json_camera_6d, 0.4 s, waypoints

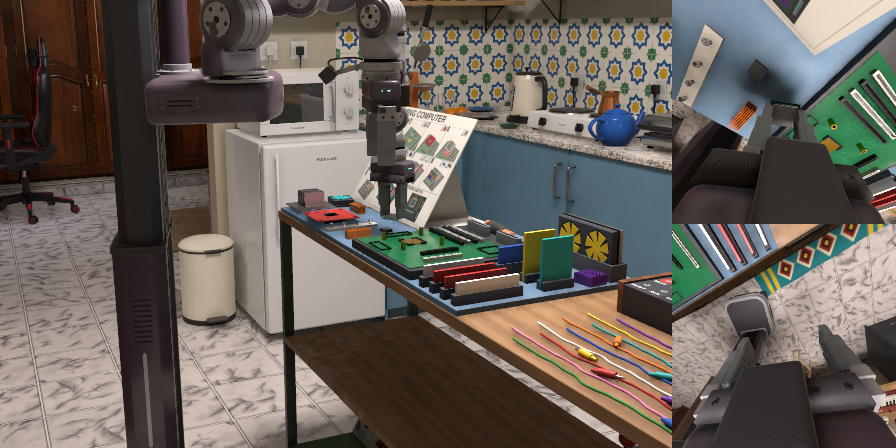R 75 -119 1401, 1 97 24, 13 23 -96, 94. L 133 -28 1958, 2 97 23, 79 12 -59, 33. Base. Camera 512, -1 -97 -24
{"right": {"position": [0.075, -0.119, 1.401], "rotation": [0.991, -0.041, 0.124, 0.130, 0.234, -0.964], "gripper": 0.094}, "left": {"position": [0.133, -0.028, 1.958], "rotation": [0.607, -0.201, 0.769, 0.795, 0.123, -0.595], "gripper": 0.033}, "base": [0.000, 0.000, 0.000]}

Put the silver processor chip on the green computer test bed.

{"right": {"position": [0.075, -0.119, 1.401], "rotation": [0.991, -0.042, 0.123, 0.130, 0.233, -0.964], "gripper": 0.094}, "left": {"position": [0.153, -0.020, 1.891], "rotation": [0.100, -0.236, 0.967, 0.995, 0.001, -0.103], "gripper": 0.023}, "base": [0.000, 0.000, 0.000]}
